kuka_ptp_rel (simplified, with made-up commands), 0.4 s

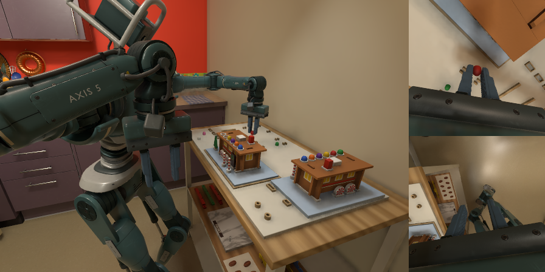R joints 102 77 -77 130 108 -107 -74, 310 -300 223, 0 0 -100, -76 -65 0, 40. L joints 83 60 -80 104 -93 94 -70, 451 294 112, 0 0 -100, -92 40 0, 16. Torso joints 421. Base. Camera 483 -604 446, -26 89 -38, 96 28 0

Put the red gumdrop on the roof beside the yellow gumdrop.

R: PTP_REL {A1 -0.29, A2 0.10, A3 -0.22, A4 0.15, A5 -0.36, A6 0.34, A7 -0.07}
L: PTP_REL {A1 4.63, A2 -2.40, A3 1.67, A4 11.55, A5 5.84, A6 4.47, A7 23.38}
L: GRIP(12.4)
SET_torso({t1 2.4})
